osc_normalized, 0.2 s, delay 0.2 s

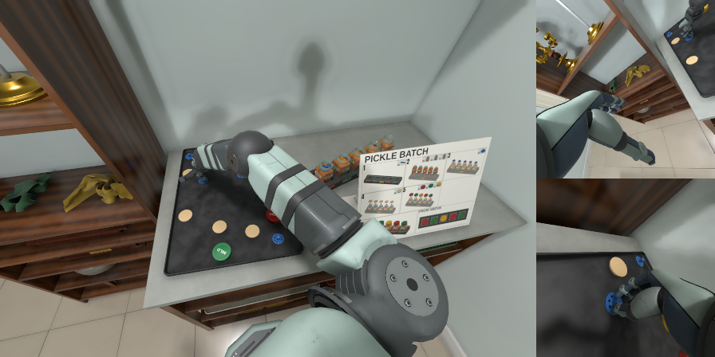R 704 -185 24, -1 0 -100, 100 -9 -1, 6, tips 13 29 105, 20 49 106, 5 48 106, -8 33 55. L 380 229 321, 0 0 -100, -100 0 0, 81, tips 13 10 103, 18 -89 104, 3 -89 105, -11 -90 102. Base. Head -39 49. Camera 115 -48 640, 51 -41 -75, -63 -78 0

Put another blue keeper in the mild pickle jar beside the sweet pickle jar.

[-0.004, -0.002, 0.022, 0.000, 0.000, 0.000, 1.00, 0.003, 0.014, 0.000, 0.000, -0.003, 0.001, 0.000, -0.013, -0.009, 0.000, 0.000, -0.013, 0.000, 0.000, 0.000, 0.000, 0.000, 0.000, -1.00, 0.000, 0.000, 0.000, 0.000, 0.000, 0.000, 0.000, 0.000, 0.000, 0.000, 0.000, 0.000, 0.000, 0.000, 0.000, 0.000, 0.000]
